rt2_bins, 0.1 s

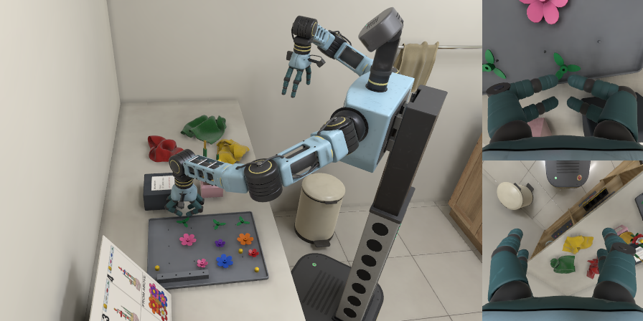R 344 -51 1189, 0 0 -100, 0 100 0, 112, tips 19 -66 131, 19 66 131, -19 66 131, -19 -66 131. L 475 460 867, 0 0 -100, 86 51 0, 11, tips 19 14 110, 19 -13 109, -19 -14 109, -19 14 109. Base. Camera -180 1256 1855, 40 -70 -59, -85 -53 6

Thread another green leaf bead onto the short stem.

0 128 128 128 128 128 128 0 128 128 128 128 128 128 128 128 128 128 128 128 128 129 121 128 128 128 230 128 128 128 128 128 128 128 128 128 128 128 128 128 128 128
